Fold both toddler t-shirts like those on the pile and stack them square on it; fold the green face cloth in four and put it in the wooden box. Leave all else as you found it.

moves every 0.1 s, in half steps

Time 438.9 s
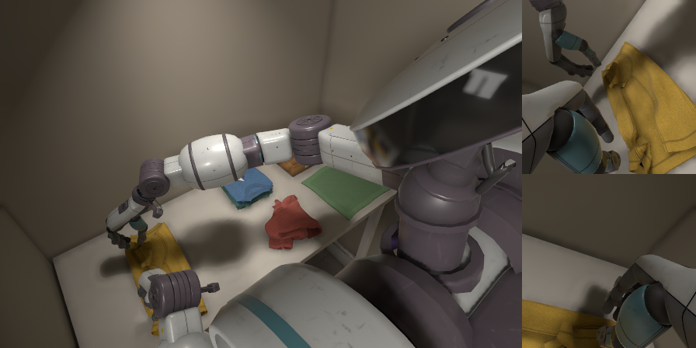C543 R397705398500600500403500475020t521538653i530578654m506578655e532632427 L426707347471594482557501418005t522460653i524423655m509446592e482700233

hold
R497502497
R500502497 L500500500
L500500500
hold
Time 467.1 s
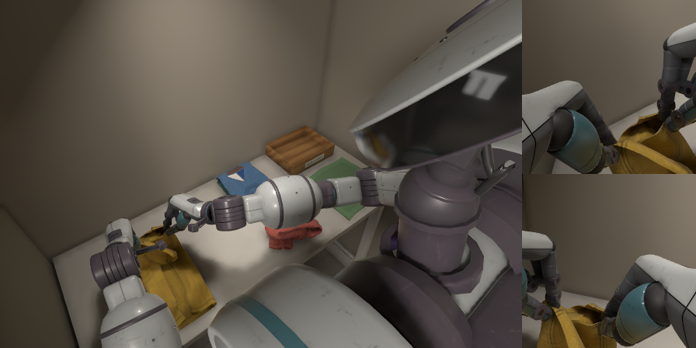C543 R426695403444582492446470579000t523547654i525566655m509556579e583669419 L405695388494594533556530423000t521454653i525435655m509444579e471701258

R535490448513500510500e528524477 L537490449513500510500
R535496447513500507500e527522479 L537498449513502507500
R534502449513500507500e527524476 L538502450513502507500
R535514448511500508500e531530469 L537512449511500508500
R535520448513500510500e534532466 L538518450513500510500
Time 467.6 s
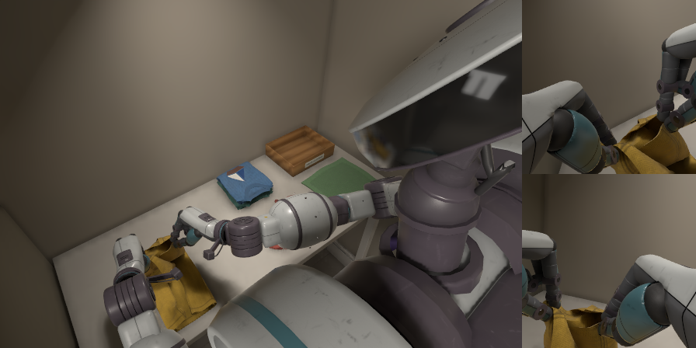C543 R435694390437578502449457574000t523547654i525565655m509556579e590676413 L414694375486589543552544427000t521454653i525435655m509444579e484702240

R535522450513500510500e534530463 L537524452513500510500
R535526450511500508500e534528463 L534528452513500507500
R532530453511500508500e531526463 L532530453513500507500
R529534456513500507500 L532534456511500508500
R527536462513500507500 L528536460511500508500
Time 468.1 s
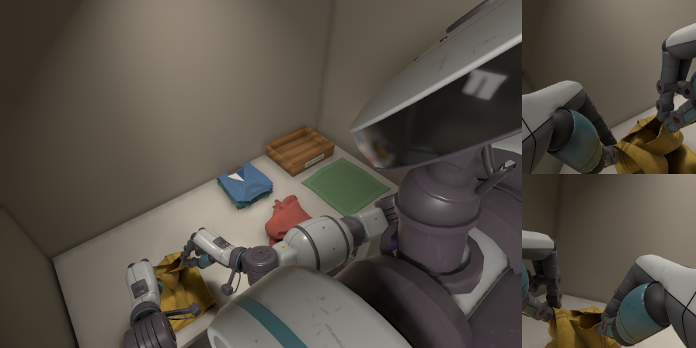C543 R443700378432572510453445569000t523547654i525565655m509556579e599683404 L423700363480582553549555432000t521454653i525435655m509444579e501698221

R525540463510500507500 L528540463510500507500
R525546463510500507500 L524546465509500506500
R524550465509500508500e522518469 L524550467510500507500
R522554469510500507500 L522554469510500507500
R520554474509500506500 L520554472509500506500
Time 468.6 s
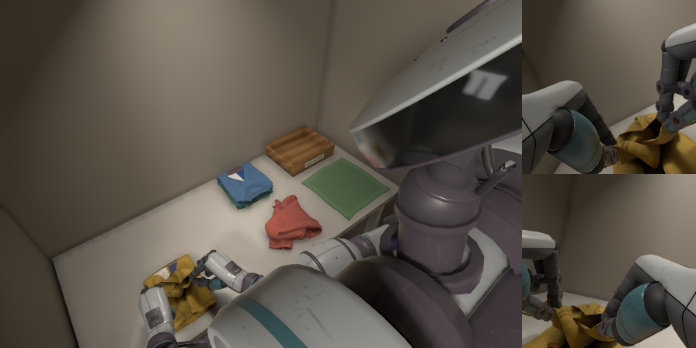C543 R449711369427566517457436564000t523547654i525565655m509556579e605688395 L429711355475576560545564437000t521454653i525435655m509444579e510692207

R511536483 L513536482507500504500
R504514493
hold
R500502500500498500500
hold
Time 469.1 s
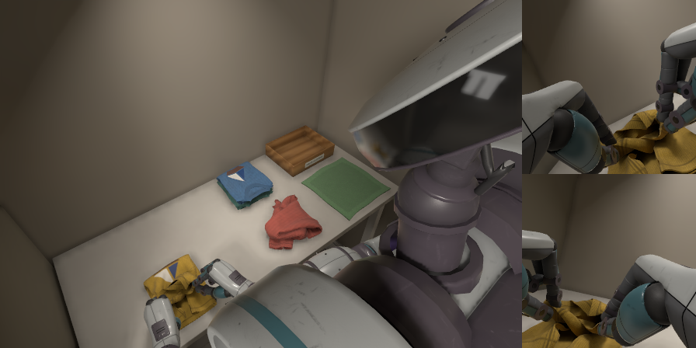C543 R451715367426565518457434562000t523547654i525565655m509556579e606689392 L430715352473574562544567440000t521454653i525435655m509444579e511690204

hold
hold
hold
hold
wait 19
R503504497501500501500 L503506497
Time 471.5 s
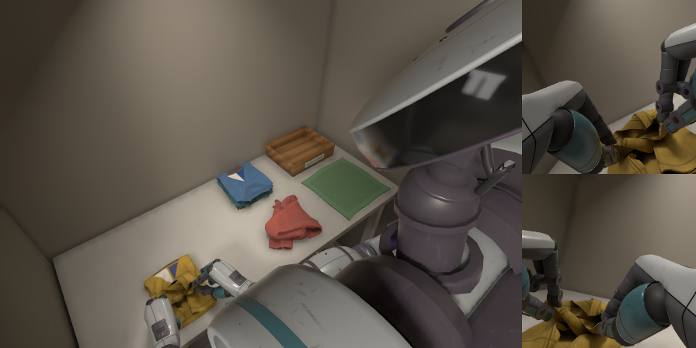C543 R451715367426565518457434562000t523547654i525565655m509556579e606689393 L430715352473574562544566440000t521454653i525435655m509444579e511690204

R506510494503500503500 L504510493503500503500
R507514490503500503500 L507514490
R506512491506502503500 L506512491504500504500
R503508494 L504508496
R501504499501500501500
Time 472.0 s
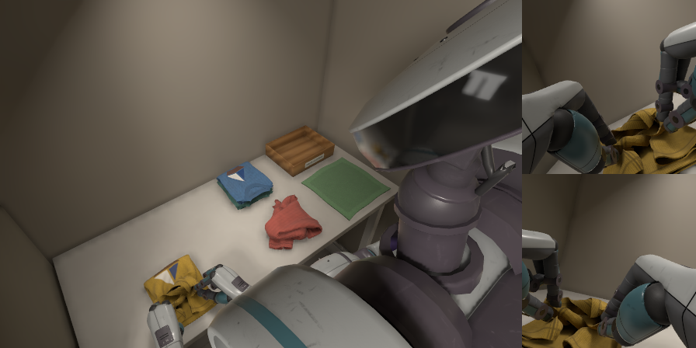C543 R452718366425563520459431560000t523547654i525565655m509556579e607691390 L431718351472572564542569441000t521454653i525435655m509444579e512688202

hold
hold
hold
L499498499i505526489
R500498500t501520492i503482492m500499503 Lt502482494i503518493m500500503
R501498499t499505497i500498498m500500507 L501498499t501496498i500502498m500500507
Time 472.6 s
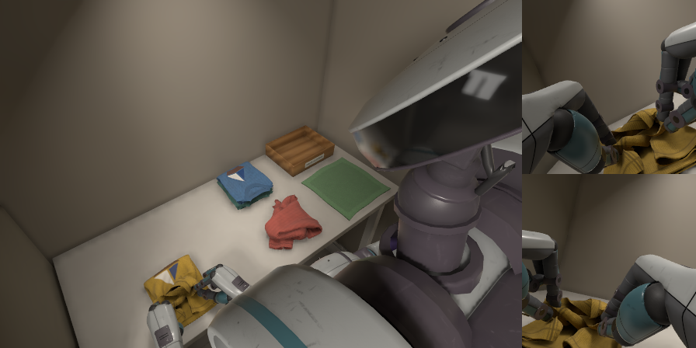C543 R452718366424562520459431560000t523547654i525566655m509555579e608690390 L431718351472572563542569441000t521454653i525435655m509445579e512688202

R501498499t498494499i498512501m500497510 L501498499t501505500i499490500m500503511
R501498499t498492499i498512500m500499510 L501496499t500507500i498488500m500501510
Rt499490500i499511499m500500507 L501496499t500508501i498488500m500500507
Rt500495500i500503499m500500503 Lt500504501i500495500m500500503
R500500500t500499501m500501502 Lt500501500i500500499m500500502
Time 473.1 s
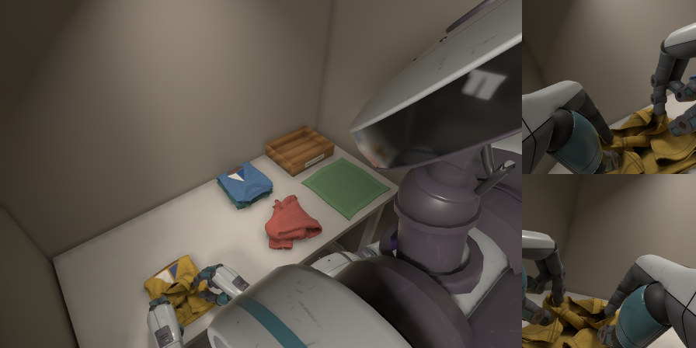C543 R452717365424562520459431560007t521539653i524578655m509554592e608690390 L432717350472572563542569441007t521461654i524422655m509446592e512688201

Ri500498500 Li500502500
Rt500501500i500499500 Li500501500
hold
R506494491499500499500e500498503 L506494491499500499500
R517484474496500496500e507500499 L517484477496500496500
R524474465491500494500e511500494 L524474467493500493500
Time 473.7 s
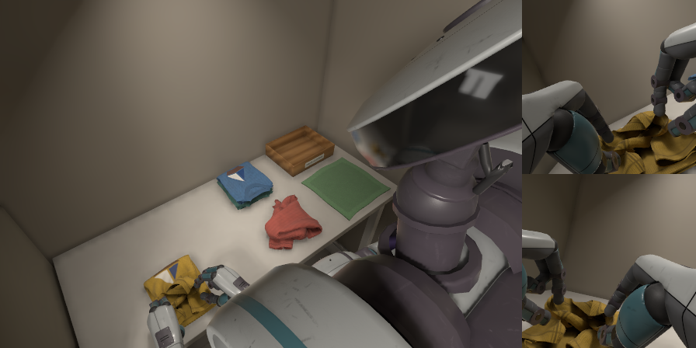C543 R454715362426564518458433561005t521540653i524577655m509555593e608690390 L434715348473574562544567440005t521461653i524423655m509446593e514687200

R522470469490500493500e511500494 L522470469491500494500
R514468483487500490500e503498503 L513470482487500490500
R503470497480500486500e494496511 L501472496479500485500
R496472507473500482500e486492520 L494470506472500480500
R494470511470500479500e480488526 L490468510470500479500
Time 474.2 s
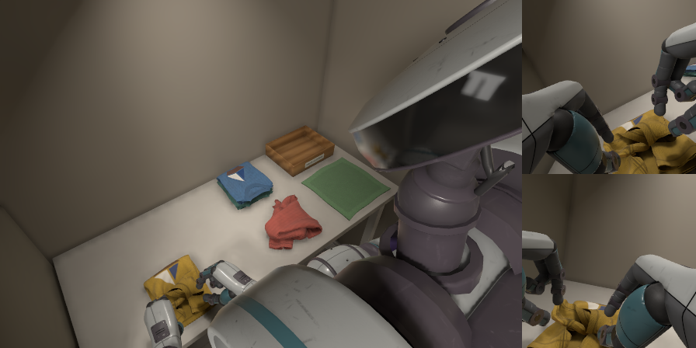C543 R457709359434574507451450571005t521540653i524577655m509555593e609690392 L436708344482585549550551430005t521461653i524423655m509446593e516687200

R494472514469500478500e476484530 L489472511470500479500
R492470517470500479500e469482534 L483472514470500479500
R486472523470500479500e465480538 L479472521469500478500
R482474530469500478500e459478541 L473474527467500479500
R482478533474500480500e463478537 L475478526473500482500
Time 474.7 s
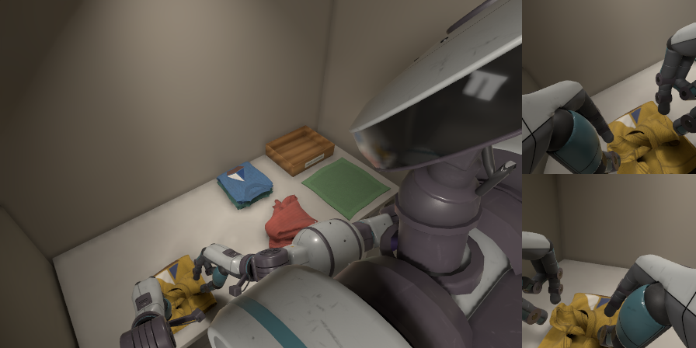C543 R454702364448584486445480581005t521540653i524577655m509555593e601685400 L432702348499597526557522421005t521461653i524423655m509446593e497696216

L486486514
L497496503
hold
hold
R487500516499500499500t500497500i499502500 L487500521496500499500t500499500i500501500
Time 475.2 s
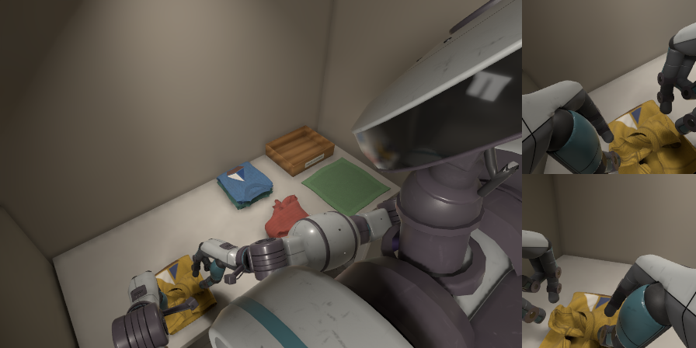C543 R454701365451585483444484581005t521540653i524577655m509555593e599683403 L431701349502598522558517420005t521461653i524423655m509446593e490697221

R473502530494500497500t500494500i499506500 L473502544491500494500t500498500
R468500538494500497500t500491500i499509500 L465500555490500493500t501493498i501507498m500500498
R470502536494500497500t501489500i499511500e479486521 L468502552490500493500t501500500i500501500m500499500e448512572
R475500531496500496500t500489500i498511500 L472500545491500494500t501496499i501505499m500500499e456508567
R478502526496500496500t500489500i499511500 L476498541493500496500t500492498i501507498m500500496e459504561
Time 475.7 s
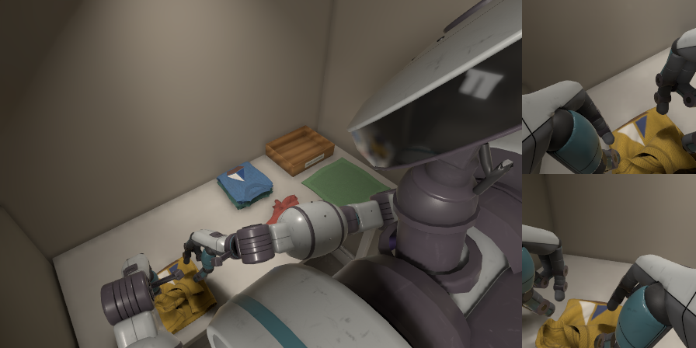C543 R447702373454586479443489582026t521526653i522591655m509555593e594681407 L424701361507599514558507419000t522456652i524428654m509446592e478700238

R479500524494500497500t500489500i499511500 L476500538493500496500t499502501i499498501m500500501e459500555
R480504523494500497500t500488500i500511500 L476504535491500494500t499502501i499498501m500500501e462500553
R482502521494500497500t500489500i500510500 L480502531491500494500t499506502i499494502m500500503
R485504518496500496500 L485502527491500494500
R489504514496500496500 L487504521491500494500
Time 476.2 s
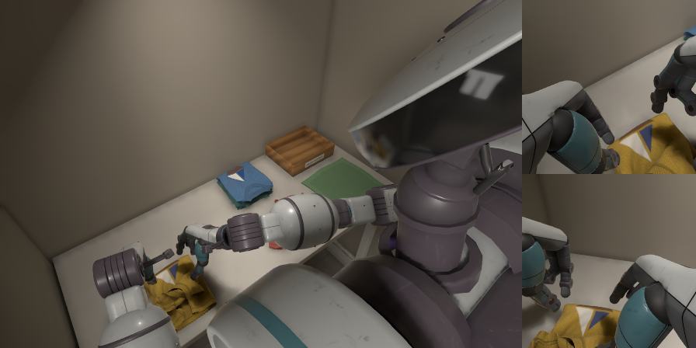C543 R442702378456587475443495582049t521511653i521605655m509555593e590679410 L419702369512599506558498419002t521458653i524426655m509446593e468700250

R492506511494500497500 L489504517491500494500
R496508507494500497500 L492504511494500494500
R499512504 L494510506494500494500
R499524501499500499500 L499522501
R500540500 L500538500
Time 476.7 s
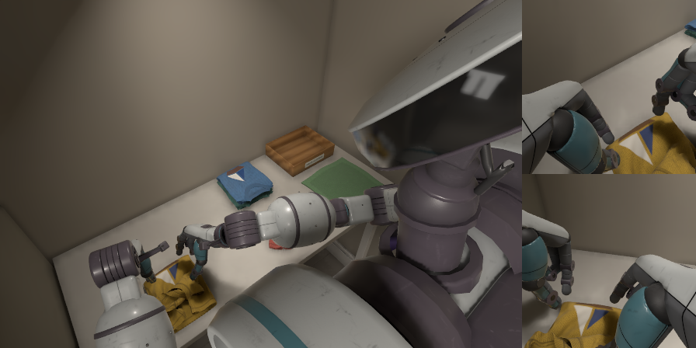C543 R441706380458587472443499582049t521510653i521606655m509555593e589678410 L418706371516599502558492419002t521458653i524426655m509446593e465699255

R500554500e510508490 L501554499
R501558499 L500558500
R501550501 L500552500
R500540500 L500542500
R500530500500500500500 L500530500
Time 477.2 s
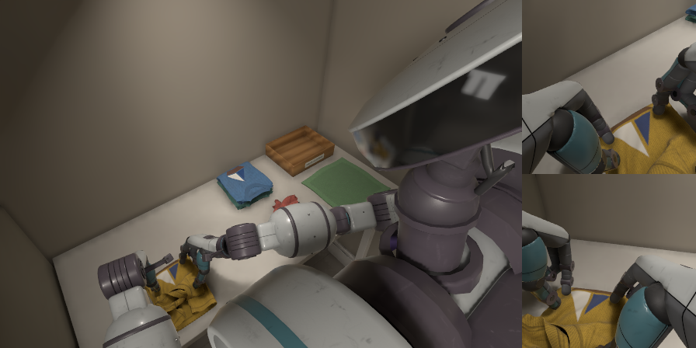C543 R441718380458586472443499582049t521510653i521606655m509555593e591681407 L418718371516599502558492419002t521458653i524426655m509446593e469700252

R500526500 L500526500
R500520500 L501520499
R500514500 L500514500
hold
L500504500
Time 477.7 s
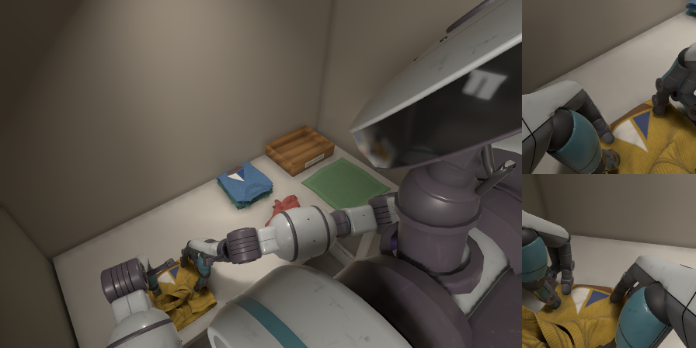C543 R442722380458587472443499582049t521510653i522606655m509555593e592682405 L418721371516599502558492419002t521459653i524426655m509446593e471701251

Lt501500500
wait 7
Ri499500500
hold
Lt500500499
Li500500499
R500502500 L500502503494500497500
R500504500 L497502506483500489500
R500506500i500499500 L496502507479500485500i500501500
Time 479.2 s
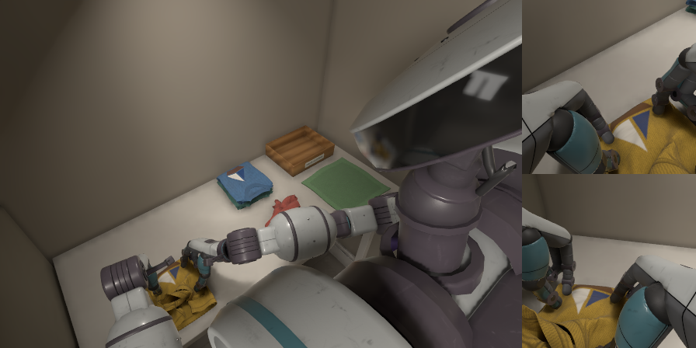C543 R442722379458587472443499582050t521510653i521606655m509555593e592682405 L418722371519598497557487419002t522458652i524426654m509446593e469700253

L494500506484500490500t501495499i501506499m500500498
L497502500493500496500t501489497i502511497m500501496
Lt501487496i502512496
Ri501500500 Lt500492498i501507498m500500496
Lt500498500i500502500m500500496
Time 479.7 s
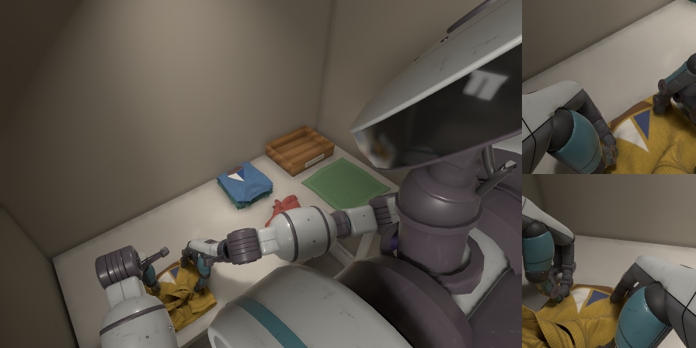C543 R442723379458586472443499582049t522510653i521606655m509555593e592683405 L418722371524597490557478421000t522450650i525435652m509446589e465699258

R500504500t499497501i500502500 L500500500501500501500t500501501i500499501
R503504497t499493500i500507499 L503500497504500504500t499521505i497479505m500500501
R503502494t499488500i500512500 L506500494507500504500t499545505i497460505m500501504
R504502493t499484499i500516499 L506500491507500504500t500559499i497449501
R504502493t499481498i500517499e501498504 L504502493507500504500t501551494i499446495m500500503
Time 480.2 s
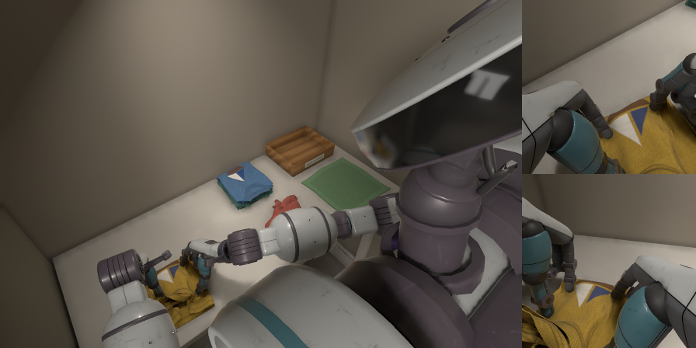C543 R442723379458586472443499582065t522500654i522617655m509555593e592683404 L418721370521598495557483420043t521490657i523407658m509447590e467700255

R504504493t499481496i500515497e501498504 L503508494504500504500t501536490i499451489m500498503
R501502496t500486496i500513495e501500501 L503510494503500503500t500510497i500464487
R501500496t500496499i500509496 L503506494503500503500t500498501i500479490m500499502
R504500496t500502501 L504504493504500501500t500493503i500491495
R506500494t500504502 L504500493t500495502i500499499
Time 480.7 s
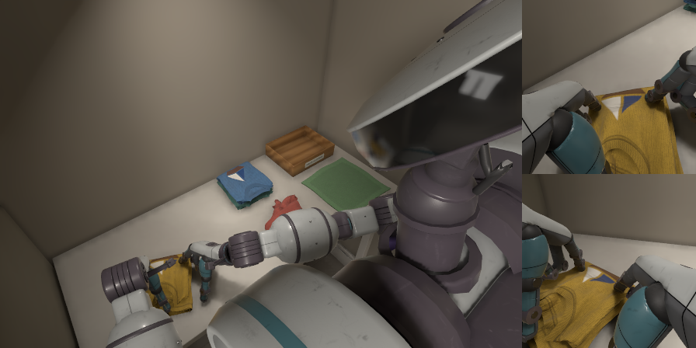C543 R443723377458586472443499582090t521483650i522633651m509555593e593683404 L419722369518598499557489419097t522517651i523353644m509445593e470701250

R506500494i500505497 L504500493501500501500i499506503
R503500494i500503498 L503500494503500503500i499511505
R504502493i500502499 L506502494i499514507
R504502493i500499500 L506500494503500503500i500513506
R506500494i499499500 L504500493i500511504
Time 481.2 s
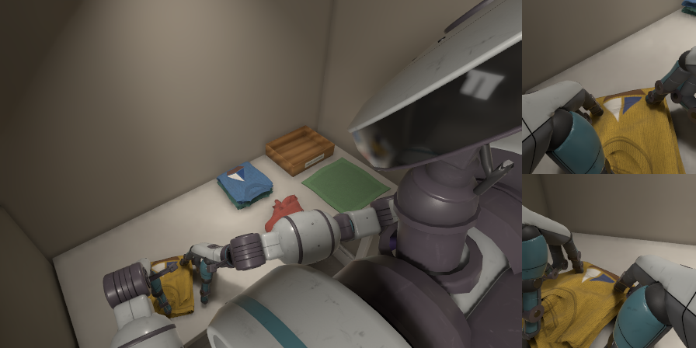C543 R444723375458587472443499582087t521486652i522631652m509555593e594683404 L420722368516599501558492419088t522514652i522366651m509446593e472701247

R504500496i499499500 L506502491501500501500i500508503
R504500496 L504502493i500505502
L506502494503500500500
Ri500505498 L504502493i500504500
L504502493i500503500
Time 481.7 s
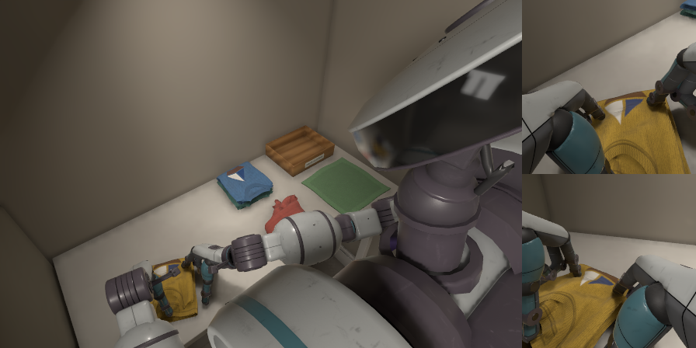C543 R445723375458587472443499582084t521486652i522627654m509555593e594684403 L421722366515599503558494419084t522514652i522374654m509446593e474701244

Ri500506498 L504500493500500500500i500501500
L506502494501500501500i500501500
Ri499506498 L506502494i501503501
L504502493i501505501
Ri500501499 L504500493i501505502
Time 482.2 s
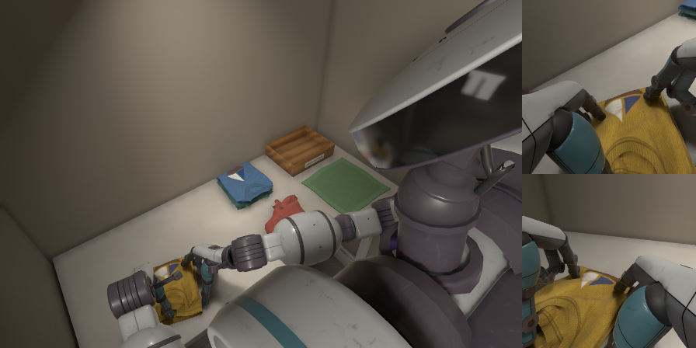C543 R445723375458587472443499582087t521486652i521632652m509555593e594684403 L423722364514599504558495419083t522514652i522376654m509446593e476701242

L504502493500500500500i500505502
Ri500501500 L506500494i500505501
L506502494501500501500i500505501
L506502494
L504502493
